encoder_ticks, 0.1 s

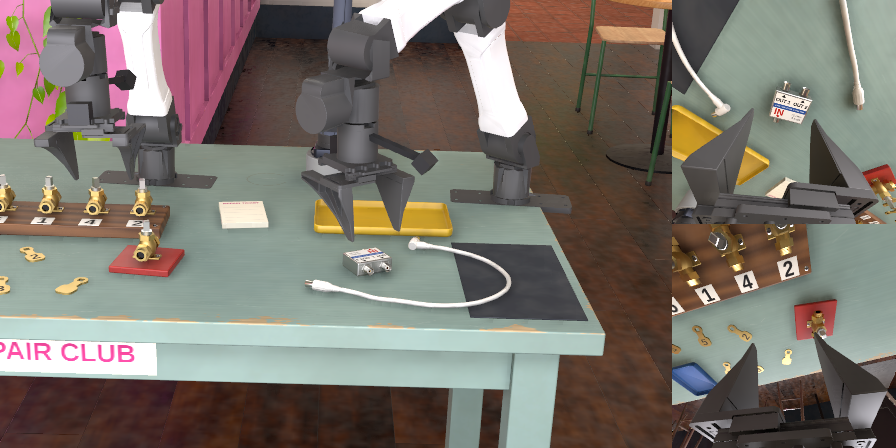R joints 0 22 79 77 87 -1, 399 -291 919, 5 6 -100, -2 100 6, 75. L joints 38 28 84 69 91 -104, 401 88 859, 0 2 -100, 62 -79 -2, 75. Camera 1857 145 1390, -94 -7 -34, -9 100 3
2047,2297,2941,2920,3036,2038,75,2483,2362,3007,2831,3082,869,75

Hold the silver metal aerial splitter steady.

2047,2297,2941,2920,3036,2038,75,2485,2360,3021,2820,3083,826,75
